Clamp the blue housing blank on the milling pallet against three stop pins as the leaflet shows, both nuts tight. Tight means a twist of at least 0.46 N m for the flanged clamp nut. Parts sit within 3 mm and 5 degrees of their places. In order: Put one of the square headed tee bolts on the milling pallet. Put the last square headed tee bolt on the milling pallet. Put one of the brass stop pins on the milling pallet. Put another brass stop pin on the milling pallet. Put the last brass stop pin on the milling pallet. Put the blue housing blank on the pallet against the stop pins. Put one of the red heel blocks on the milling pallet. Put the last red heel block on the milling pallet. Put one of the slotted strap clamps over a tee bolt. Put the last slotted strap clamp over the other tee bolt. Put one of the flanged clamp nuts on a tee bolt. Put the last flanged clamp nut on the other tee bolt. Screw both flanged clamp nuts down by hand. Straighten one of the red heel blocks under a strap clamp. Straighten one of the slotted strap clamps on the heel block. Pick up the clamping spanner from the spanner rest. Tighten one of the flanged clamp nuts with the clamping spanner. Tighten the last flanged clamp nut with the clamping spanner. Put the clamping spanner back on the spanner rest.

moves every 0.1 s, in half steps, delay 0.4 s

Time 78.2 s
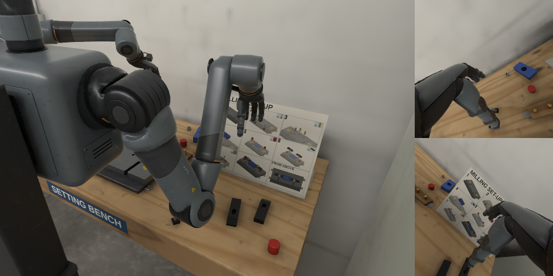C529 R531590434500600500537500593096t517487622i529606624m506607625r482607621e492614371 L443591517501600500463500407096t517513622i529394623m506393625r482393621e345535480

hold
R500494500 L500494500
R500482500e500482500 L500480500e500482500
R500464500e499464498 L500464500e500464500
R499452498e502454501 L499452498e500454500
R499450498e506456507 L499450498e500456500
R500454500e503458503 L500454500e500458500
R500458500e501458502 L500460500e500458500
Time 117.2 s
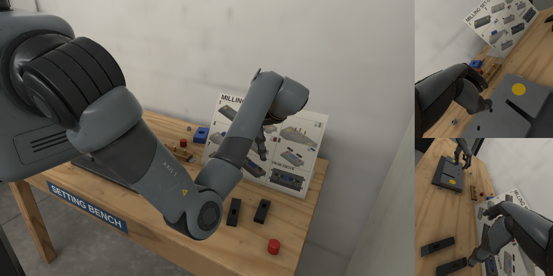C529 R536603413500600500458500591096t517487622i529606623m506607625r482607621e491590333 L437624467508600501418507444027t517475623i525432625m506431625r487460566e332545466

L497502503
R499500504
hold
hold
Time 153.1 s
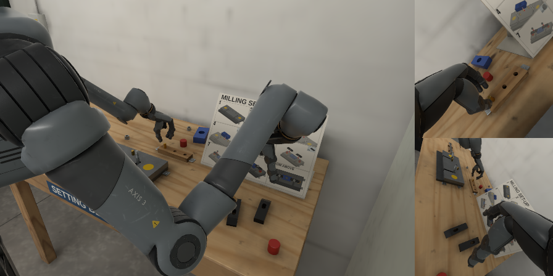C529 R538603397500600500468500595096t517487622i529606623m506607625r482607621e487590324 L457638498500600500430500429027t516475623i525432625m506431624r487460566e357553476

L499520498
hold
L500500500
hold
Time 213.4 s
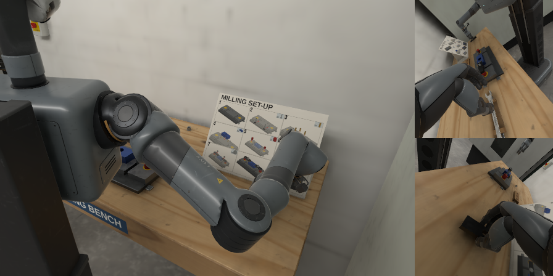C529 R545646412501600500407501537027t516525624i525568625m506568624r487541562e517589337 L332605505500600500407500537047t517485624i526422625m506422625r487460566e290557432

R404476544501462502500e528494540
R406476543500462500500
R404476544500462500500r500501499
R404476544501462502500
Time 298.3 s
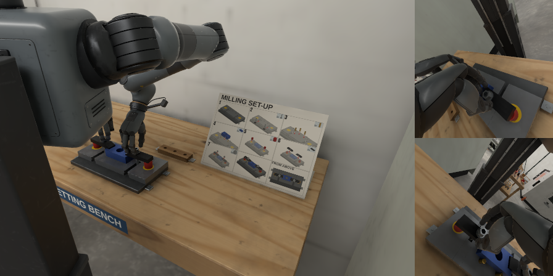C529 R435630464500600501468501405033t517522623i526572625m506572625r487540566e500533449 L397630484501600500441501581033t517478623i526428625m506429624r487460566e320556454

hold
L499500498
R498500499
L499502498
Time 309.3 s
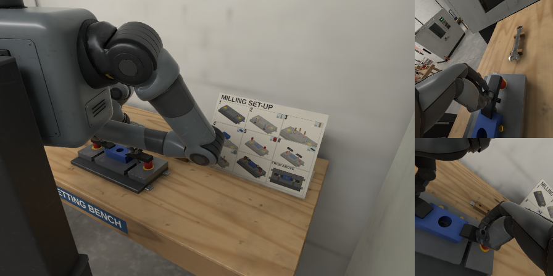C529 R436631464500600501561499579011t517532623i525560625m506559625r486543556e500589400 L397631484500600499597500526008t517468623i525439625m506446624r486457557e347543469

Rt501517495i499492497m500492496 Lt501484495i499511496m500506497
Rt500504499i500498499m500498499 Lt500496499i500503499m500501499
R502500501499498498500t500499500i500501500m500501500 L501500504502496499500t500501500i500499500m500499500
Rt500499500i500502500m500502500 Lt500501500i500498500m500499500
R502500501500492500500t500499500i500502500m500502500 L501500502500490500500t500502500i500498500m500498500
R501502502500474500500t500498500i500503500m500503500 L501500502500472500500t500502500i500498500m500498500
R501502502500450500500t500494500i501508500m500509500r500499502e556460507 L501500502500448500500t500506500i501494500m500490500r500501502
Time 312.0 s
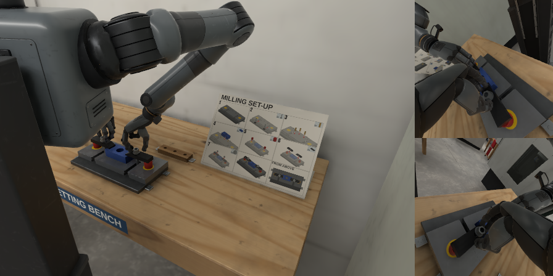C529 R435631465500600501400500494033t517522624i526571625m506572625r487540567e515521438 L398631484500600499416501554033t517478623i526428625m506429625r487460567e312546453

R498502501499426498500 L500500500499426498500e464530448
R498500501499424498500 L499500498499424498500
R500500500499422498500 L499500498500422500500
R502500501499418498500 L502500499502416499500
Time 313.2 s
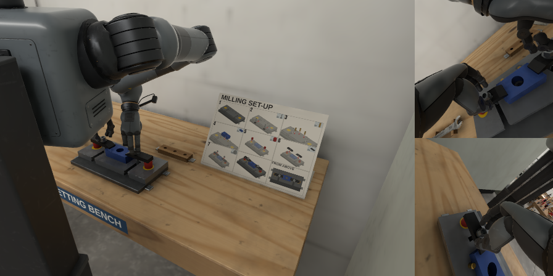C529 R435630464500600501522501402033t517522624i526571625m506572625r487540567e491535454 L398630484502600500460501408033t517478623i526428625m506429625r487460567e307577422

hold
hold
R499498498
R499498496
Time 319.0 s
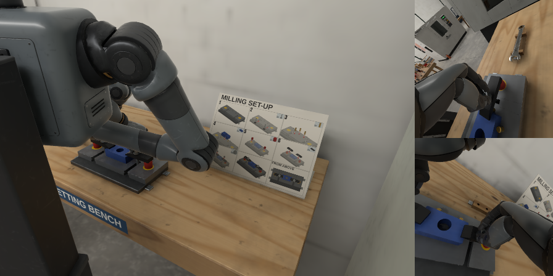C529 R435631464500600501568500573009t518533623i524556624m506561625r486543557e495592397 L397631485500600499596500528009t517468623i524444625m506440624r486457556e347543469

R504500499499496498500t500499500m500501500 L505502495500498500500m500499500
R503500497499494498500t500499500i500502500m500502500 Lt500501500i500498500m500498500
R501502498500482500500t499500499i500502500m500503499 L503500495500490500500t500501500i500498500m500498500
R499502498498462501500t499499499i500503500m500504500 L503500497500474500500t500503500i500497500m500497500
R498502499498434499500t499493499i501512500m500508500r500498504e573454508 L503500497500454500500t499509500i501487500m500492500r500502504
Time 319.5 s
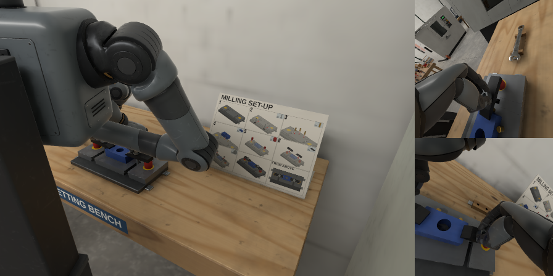C529 R436631464501600501568499573013t519530624i524557624m506561625r486543557e495592398 L397631484500600499596500529012t518470623i524443625m506440625r486457556e346543469

R498502499498404499500t498491499i501513500m500508500r500499505 L501500498500434500500t499510500i502484499m500491500r500503506e495510497
R497500497498390501500t498492500r500499505 L502500499500422500500t499505500i501486498r500502508
R496500495498384501500t499498501r500499505 L501500502500418500500i500496500
R495500495498384501500t500501501r500499505e577390524 L498500501500420500500i500501500r500500504
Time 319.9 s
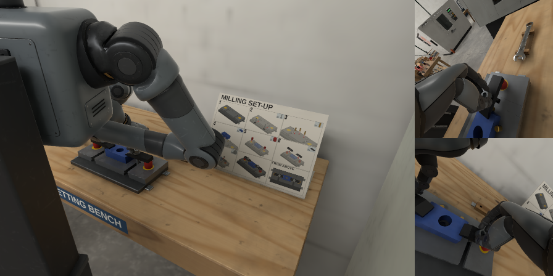C529 R436631464501600501546499589021t518526623i525562624m506566625r486543557e504587398 L397631484501600500589500546020t517474623i525437625m506435625r487458557e346545468

R495500497498384501500r500499504 L496500499500420500500t500499500i500503501
R497498497499392502500t500502500 L496500501499424498500r500500502e460502491
R498498499497404503500 L498500501499432498500
R500498500499412502500 L500498500498438499500i500501500
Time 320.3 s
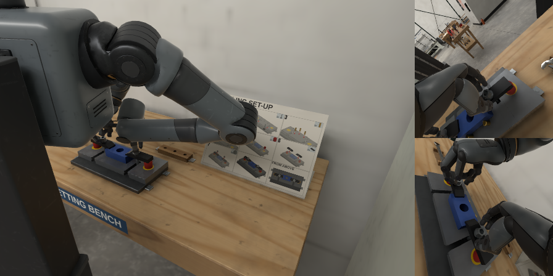C529 R436631464502600501466500594035t517520624i526572624m506572625r487541564e523566401 L398631484500600500547500588035t517479623i526426624m506429625r487460565e342547467

R500498500499430502500 L500500500498450501500
R500498500498448501500e476418577 L500500500500464500500
R499498498498454501500 L499498498500470500500
R502498499500456500500 L499500498500470500500
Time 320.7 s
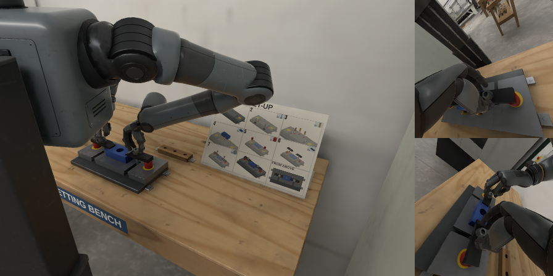C529 R435631464501600501412500547034t517522624i526572624m506572625r487541566e528545415 L397631484501600500495500600033t517478623i526428625m506428625r487460567e333548464

R502500501500456500500e454432565 L500500500499470498500e484502494
R503502503499454498500e468472542 L500500500501466498500
R498500501499448498500e487522514 L500500500502462499500
R497498497498446499500e496550501 L499500498500462500500
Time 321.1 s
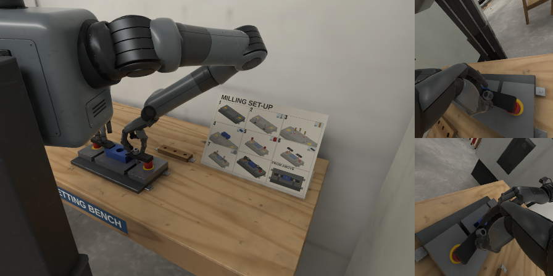C529 R435631463500600501401500512034t517522624i526572624m506572625r487541566e522528430 L397631484500600499470501595033t517478623i526428625m506428625r487460567e328549462

R501496498498446501500 L502498499499462498500
R502498499500428500500 L502500499500448500500e461490480
R500500500499404498500 L500500500500432500500
R499500502499392498500 L496500501499422498500
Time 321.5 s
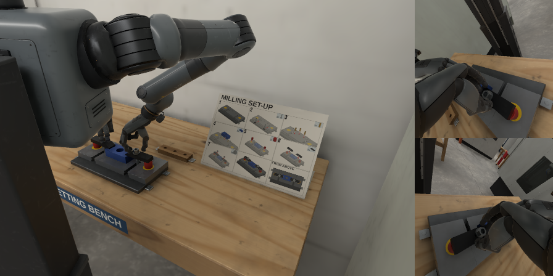C529 R435631464501600501403501475034t517522624i526572624m506572625r487541566e518530435 L397631484500600500445500583033t517478623i526428625m506428625r487460567e321548459

R497500503499388498500e425514557 L496502499499418498500
R498500501499390498500 L498500499500420500500
R500500500499396498500 L500498500502424499500
R502502501501410498500e440502531 L503498497501434498500
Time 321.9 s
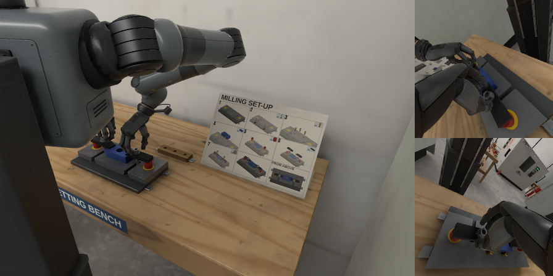C529 R436631464500600501438500421034t517522624i526572624m506572625r487541566e509536442 L398631484500600500413500549033t517478623i526428625m506428625r487460567e312546453

R503500503501428498500 L505498496499448498500
R501500502501452498500 L503500497499466498500
R501500502502478499500
L501500502502496499500
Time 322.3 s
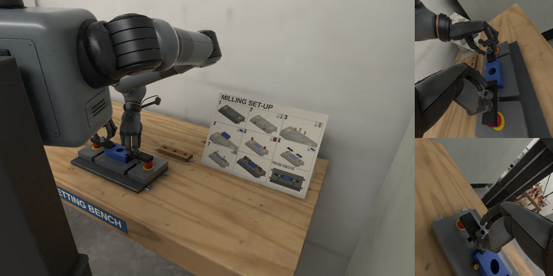C529 R435631464500600500510500401034t517522624i526572624m506572625r487541566e495538451 L397631484500600500400500494033t517478623i526428625m506428625r487460567e303544446

L501500502
hold
hold
Rt500505500i500497501m500495500 Lt500496500i500505500m500505500
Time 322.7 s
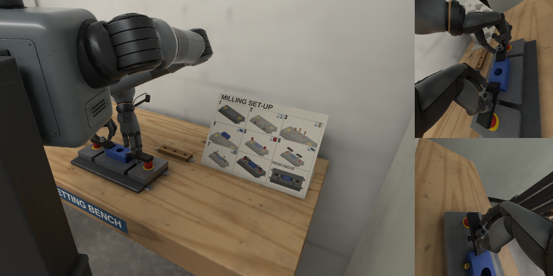C529 R435631464500600501532501405034t517522624i526572624m506572625r487541566e491537453 L398630484501600500402501479033t517478623i526428625m506428625r487460567e301547443

hold
Rt500505500i500496500m500495500 Lt500496500i499505500m500505500
Rt500505500i499494500m500495500 Lt500496500i499505500m500505500
Rt500504500i499494500m500495500 Lt500496500i499505500m500505500
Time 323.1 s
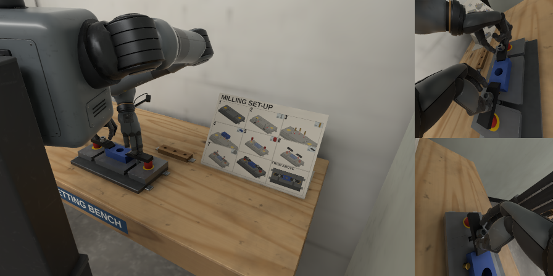C529 R435631464500600501532501405032t517523624i526572624m506571625r487541566e491537453 L398630484501600500402501479032t517478623i526429625m506429625r487460567e301547443

Rt500505500i500495500m500495500 Li499506500m500505500
Rt500505500i499494500m500495500 Lt500496500i499506500m500506500
Rt500505500i499494500m500499500 Lt500501500i499506500m500506500
Rt500499500i499494500 Lm500506500
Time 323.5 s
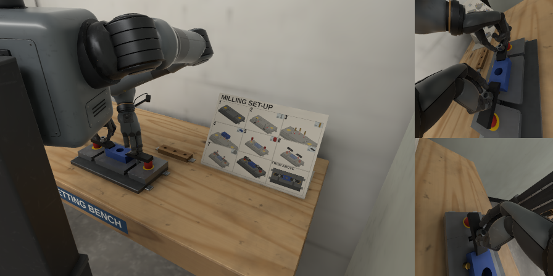C529 R435631464500600501532501405019t517529624i525565625m506564625r487541566e491537453 L398630484501600500402501479020t517473623i525436625m506436625r487460567e301547443

Rt500502499i500497499m500498499 Lt501493499i500503499m500502499
Rt501512496i500495498m500493497r500500499 Lt502481495i500506497m500504497r500500497
Rt502522493i499492497m500489496r500500497 Lt503472491i499510496m500508495
Lt503473490i499512495m500511494r500500497
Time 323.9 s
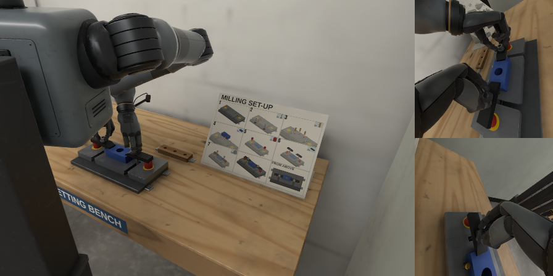C529 R435630464500600501532501405014t517531624i525560625m506563625r487541566e491537453 L398630484501600500402501479015t517474624i524442625m506442625r487460567e301547443

Ri499492497r500500497 Li499513495m500513494r500500497
R499500498500508500500m500489495r500500497 L500500500500506500500i499514495r500500497
R499500498500524500500t502520493i499491497e508496498 L500500500500516500500t502475491r500500497
R500500500500546500500r500500497 L500500500501530502500r500500497
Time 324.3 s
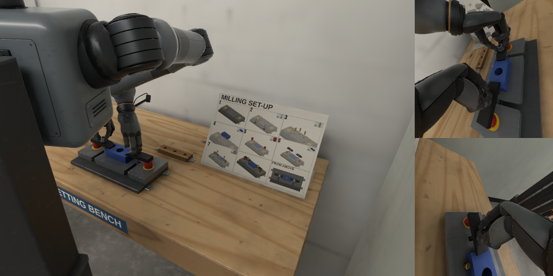C529 R435631464500600501532501405010t517533623i524558625m506562625r487541564e491537453 L398631484501600500402501479011t517469623i524442625m506441625r487460564e301547443

R500500500500566500500t502521493m500488495 L500500500501544502500
R500500500500576500500t502521492i499491496r500501497 L500500500499552502500r500499497
R500500500501578502500t503522492e552496471 L501500502498554501500
R501500502501580502500r500501498 L501500502500554500500
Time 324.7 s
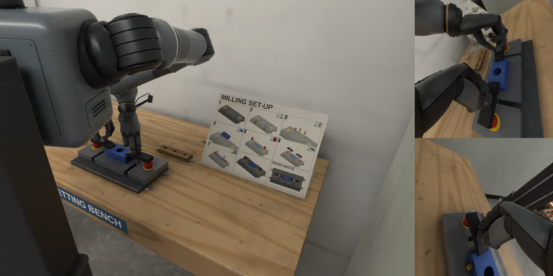C529 R435631464501600501514501401010t517533624i524558625m506562625r487541561e493537452 L398631484501600500400501491010t517469623i524443625m506442625r487460560e302544446

R500500500500580500500t503525490i499490496m500486494r500501498 L500500500500554500500i499513495r500499499
R500500500501578502500t503525490i499488496e550488463 L500500500500554500500
R501500502501578502500m500485493r500501499 L501500502500554500500
R501500502501580502500 L501500502501554502500
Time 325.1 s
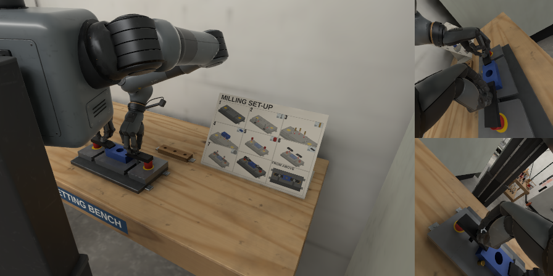C529 R435631464501600501456501410010t517534623i524558624m506562625r487542558e505537446 L398631484501600500405501530010t517469623i524443625m506442625r487459557e308543452

R501502504502580499500e540476464 L501500502501554502500e543504527
R502502506502574499500 L501500502500550500500
R502502506502564499500 L501500502500544500500
R502502506502560499500 L501500502501540502500
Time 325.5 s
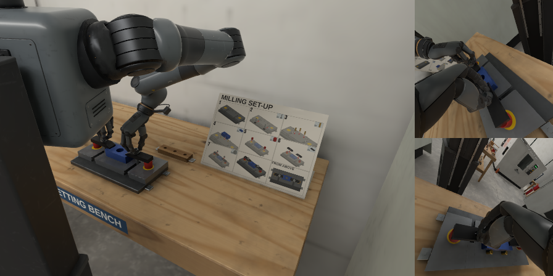C529 R435631463500600500413500450009t517534623i524558625m506562625r486543556e515534437 L397631484501600500424501565010t517469623i524443625m506442625r487458557e315546456

R501500504501556502500e529522456 L501500504501538502500
R501502504502552501500 L501500504501536502500
R501502504502554499500 L502500501501536502500
R501502504502564499500 L502500501500542500500
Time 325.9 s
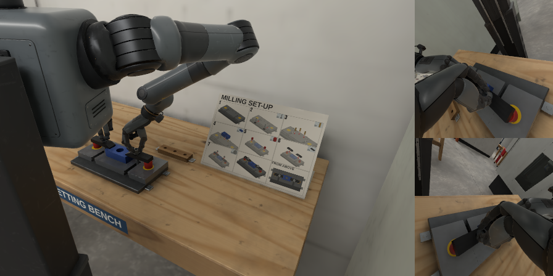C529 R435631463501600500400501500009t518534623i524558625m506561625r486543556e521529431 L397631483501600500451501587010t517469623i524443625m506442625r487458557e323547461

R501502504502574499500 L501502502500548500500e540494518
R504502505502580499500 L502502501501552502500
R504502505502580499500 L502500501501554502500
R505502503502580499500 L502502501500554500500
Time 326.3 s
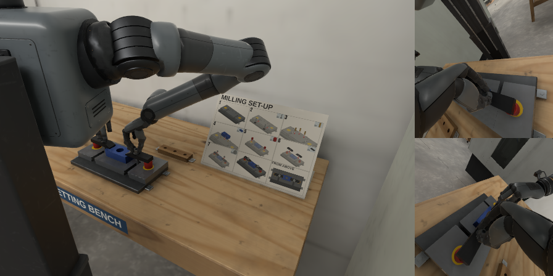C529 R435631463501600500409501541009t517534624i524558625m506561625r486543556e528543417 L397631484501600499478501598010t517469623i524443625m506442625r487458557e330547463

R505502503502578499500 L503502503502552499500
R507502502502568499500 L502500501502544501500
R507502502501550498500 L504502501501534502500
R507502502501528498500 L504502501501518502500
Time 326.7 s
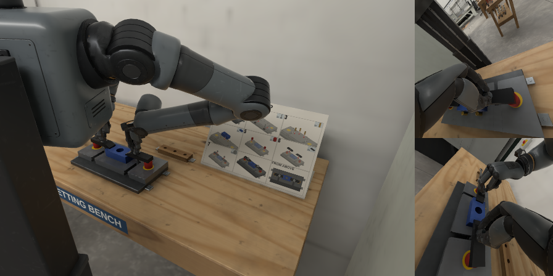C529 R435631464500600500448500585009t518534623i524558625m506561625r486543556e526562401 L397631484501600499518501598010t517469623i524443625m506442625r487458557e338546466

L504500501502506499500
R507502502499502498500
L502502501500500500500
Rt501525490i499488495
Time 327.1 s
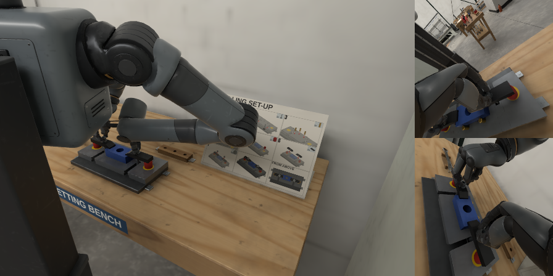C529 R435631464500600501484499599009t518534623i524558625m506561625r486543556e519574396 L397631484500600499542501591010t517469623i524443625m506442625r487458557e342546467

Rt500522492i499490496m500488495 Lt501478493i499511496m500511495r500499500
Rt500509497i500496498m500495498 Lt500491497i500505498m500505498
Rt500499500i500501500m500501500 L502500501t500501500i500499500m500499500r500501500
Rt500499500i500501500 Lt500501500r500501500
Rt500498500i500501500m500501500 Lt500501500i500498500m500498500
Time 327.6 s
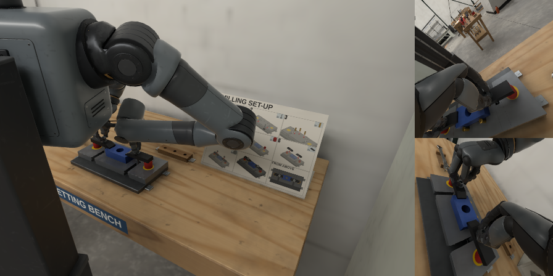C529 R435631464500600501486499599010t518534624i525559625m506561625r486543556e519574396 L397631484500600500543500590011t517469624i524443625m506442625r486457557e342546467

Rt499499500i500501500m500502500 Lt500502500i500498500m500498500
Rt499497500i500504500m500505500 Lt500504500i500495500m500495500
Rt499491499i501511499m500509499r500499505 Lt500509499i501487499m500488499r500501505
Rt499486499i502516499m500511500r500497506 Lt500510500i502483499m500487500
Rt499489500i501512500m500507500r500498507 Lt500506500i501489500m500491500r500500507
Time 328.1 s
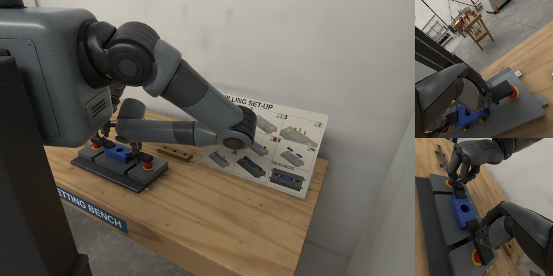C529 R436631464500600501486499599016t518530624i525562625m506563625r486543556e519574396 L397631484500600500543500590016t517472624i525440625m506439625r487458557e342546467

Rt499495500i500504500r500499505 Li500496500r500500505
Rt499500500r500500504 Li500501500r500501504
Rt500502500i500498500r500500503
hold
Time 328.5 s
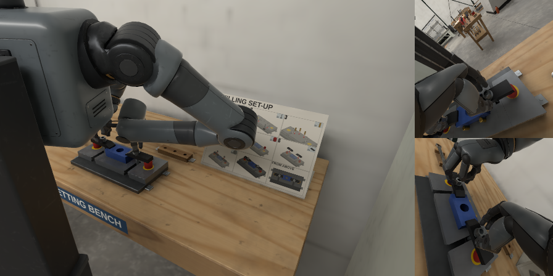C529 R436631464501600501486499599040t517518623i526576624m506574625r487540562e519574396 L397631484500600500543500590039t517481623i526424624m506426625r487459562e342546467

R500498500500498500500i500499500 L500498500r500500501
R500492500500492500500 L500488500
R500484500500484500500 L500474500
R498476499500476500500e523466514 L499466498
R499472498500470500500 L499468498
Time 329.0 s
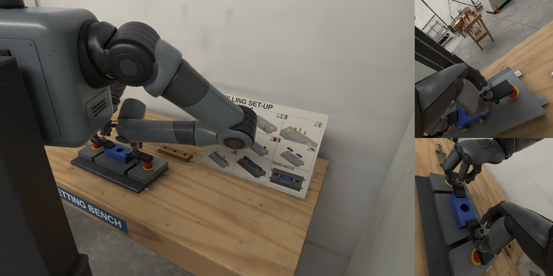C529 R436631464501600501485499599039t517519623i526575625m506574625r487540566e519574396 L397631484500600500543500590039t517481623i526425624m506425625r487460566e342546467

R500474500500472500500 L500480500
R501480502500478500500 L500492500
R500488500500486500500 L500498500
hold
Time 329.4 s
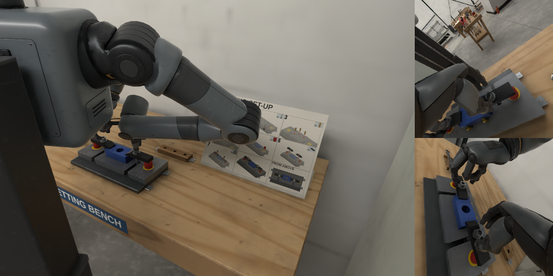C529 R436627464501600501471499596039t517519623i526575625m506574625r487540567e524567399 L397625484500600500543500590039t517481623i526425624m506425625r487460567e340543467

hold
L498500501500486500500t500502500i500498500m500498500e496494501
L497502503500470500500t500506500i501494500m500494500
L493502506500454500500
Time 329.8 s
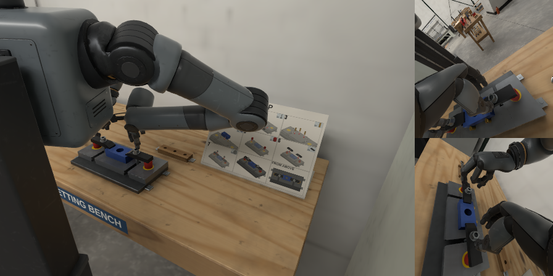C529 R436624464501600501458499591039t517519623i526575625m506574625r487540567e526563400 L397623484500600500543500590039t517481623i526425624m506425625r487460567e339543468

L491502505500444500500
L491502505500440500500
L491500505500438500500e456498485
L493500504499438498500e454494484
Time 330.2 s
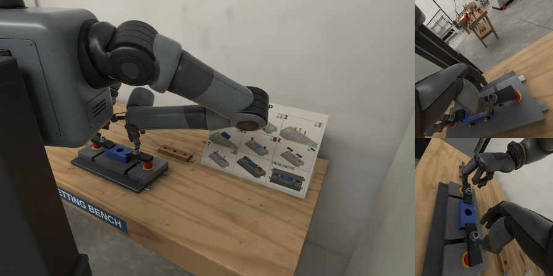C529 R436624464501600501458499591039t517519623i526575625m506574625r487540567e526563400 L397624485500600500529500596046t517484623i526421624m506422625r487460567e337542467

L493500504499438498500
L493502504499440498500
L491502507500440500500
L491502505500440500500
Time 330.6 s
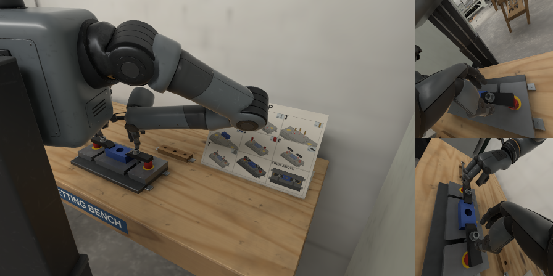C529 R436624464501600501458499591039t517519623i526575625m506574625r487540567e526563400 L395624486500600500483500598051t517487623i527419624m506420625r487460567e327542464

L491500505499440498500e453486474
L491502505499438498500
L491502507500438500500
L493502504500438500500
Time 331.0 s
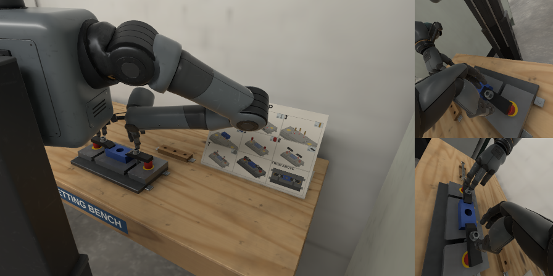C529 R436624464501600501458499591039t517519623i526575625m506574625r487540567e526563400 L393624487500600500440500580051t517487623i527419624m506419625r487460567e317542458

L493500504502440499500
L491502505502438499500e465476472
L491502505500438500500
L491502505500438500500
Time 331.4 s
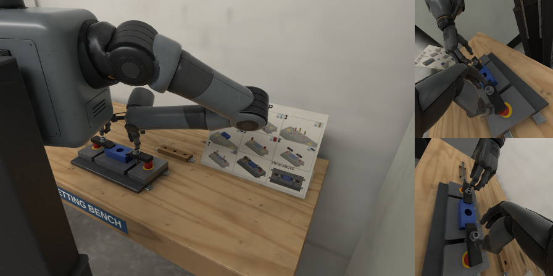C529 R436624464501600501458499591039t517519623i526575625m506574625r487540567e526563400 L392625488500600499410500544051t517487623i527419624m506419625r487460567e307539452

L491502505499438498500
L493500504499438498500
L493500504501440498500
L493502504502438499500
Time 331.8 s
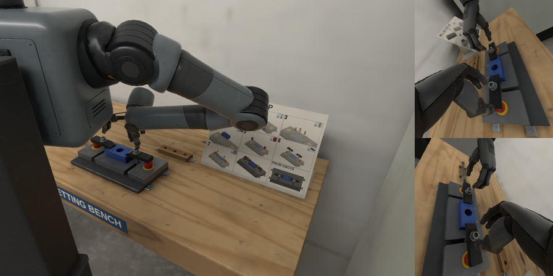C529 R436624464501600501458499591039t517519623i526575625m506574625r487540567e526563400 L390625489500600500400500499051t517487623i527419624m506419625r487460567e301534446

L491502505500440500500
L493502506500450500500
L495502505502464499500
L499502502502482499500
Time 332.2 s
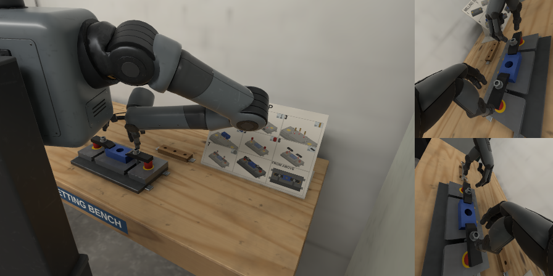C529 R436624464501600501458499591039t517519623i526575625m506574625r487540567e526563400 L388625490501600500411500455051t517487623i527419624m506419625r487460567e295541438

hold
hold
hold
L500514500
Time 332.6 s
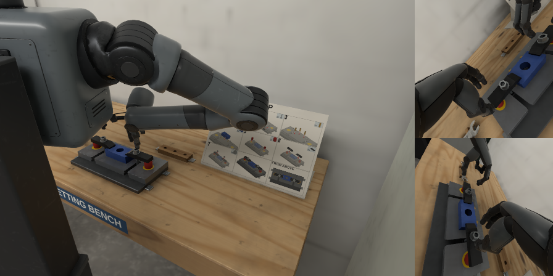C529 R436624464501600501458499591039t517519623i526575625m506574625r487540567e526563400 L387625491501600500430501428051t517487623i527419624m506419625r487460567e294549432

L499530498
L499540498
L500542500
L500542500
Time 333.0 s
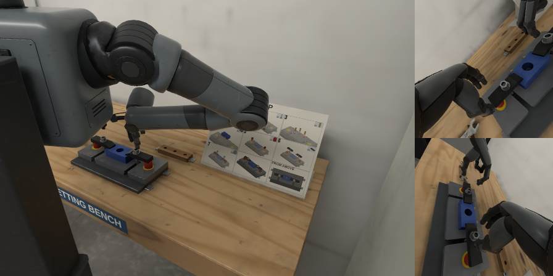C529 R436624464501600501458499591039t517519623i526575625m506574625r487540567e526563400 L387626491501600500431501428051t517487623i527419624m506419625r487460567e295550432

L500542500
L500538500
L499532498
L499518498
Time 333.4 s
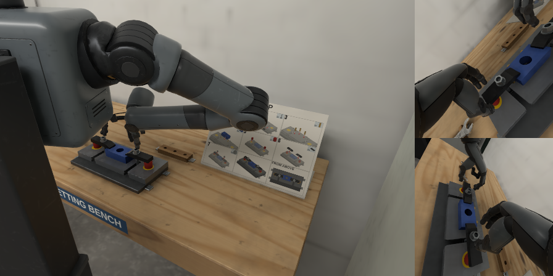C529 R436624464501600501458499591039t517519623i526575625m506574625r487540567e526563400 L387635491501600500431501428051t517487623i527419624m506419625r487460567e297556432

hold
hold
Lt500496500i500503500m500503499
Lt500494500i500505500m500505499
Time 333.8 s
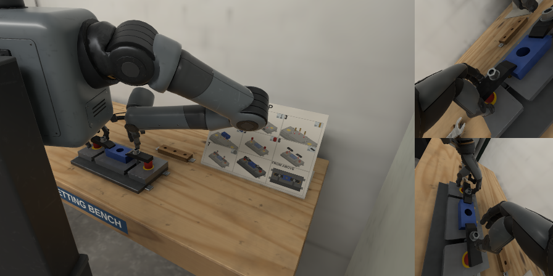C529 R436624464501600501458499591039t517519623i526575625m506574625r487540567e526563400 L387642491501600500431501428051t517487623i527419624m506419625r487460567e298560431

L500500500t500494500m500505500
Lt500496500i500504500m500504500
Lt500496500i500504500m500504500
Li500504500m500505500
Lt500497500i500504500
Lt500496500i500504500m500504500
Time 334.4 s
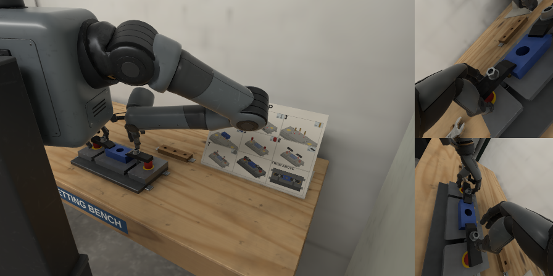C529 R436624464501600501458499591039t517519623i526575625m506574625r487540567e526563400 L387642491501600500431501428041t517482624i526424624m506424624r487460567e298560431

Lt500496500i500504500m500505500
Lt500496500i500504500
Lt500501500i500504500m500505500
Li500504500m500499500
